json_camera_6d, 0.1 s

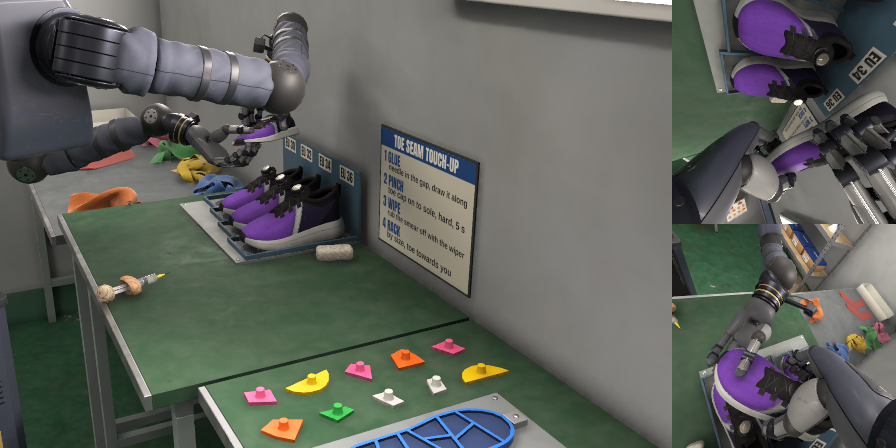R -158 -213 1706, 18 97 15, -86 8 51, 81, tips 15 -1 124, 21 94 126, 4 95 125, -12 95 122, -28 97 106. L -181 -182 1646, 89 -25 -38, -32 -94 -14, 17, tips 15 -31 123, 21 -64 125, 4 -62 124, -12 -58 121, -28 -62 109. Base. Camera 1504, 0 -94 -34
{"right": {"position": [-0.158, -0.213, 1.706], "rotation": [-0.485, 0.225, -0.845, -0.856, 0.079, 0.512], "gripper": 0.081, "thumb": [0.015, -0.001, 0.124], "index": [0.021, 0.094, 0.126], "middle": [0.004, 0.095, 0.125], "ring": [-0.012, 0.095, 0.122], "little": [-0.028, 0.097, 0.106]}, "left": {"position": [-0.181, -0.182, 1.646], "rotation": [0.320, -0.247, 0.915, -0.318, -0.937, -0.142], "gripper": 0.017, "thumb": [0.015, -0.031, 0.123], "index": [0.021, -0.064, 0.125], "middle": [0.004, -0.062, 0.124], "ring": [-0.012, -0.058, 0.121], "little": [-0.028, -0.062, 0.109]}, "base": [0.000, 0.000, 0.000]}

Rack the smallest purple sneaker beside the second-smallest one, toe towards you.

{"right": {"position": [-0.157, -0.212, 1.706], "rotation": [-0.485, 0.225, -0.845, -0.855, 0.079, 0.512], "gripper": 0.081, "thumb": [0.015, -0.002, 0.124], "index": [0.021, 0.094, 0.125], "middle": [0.004, 0.095, 0.125], "ring": [-0.012, 0.095, 0.122], "little": [-0.028, 0.097, 0.107]}, "left": {"position": [-0.181, -0.182, 1.646], "rotation": [0.320, -0.250, 0.914, -0.319, -0.937, -0.144], "gripper": 0.002, "thumb": [0.013, -0.056, 0.113], "index": [0.021, -0.046, 0.119], "middle": [0.005, -0.051, 0.119], "ring": [-0.012, -0.056, 0.120], "little": [-0.028, -0.063, 0.109]}, "base": [0.000, 0.000, 0.000]}
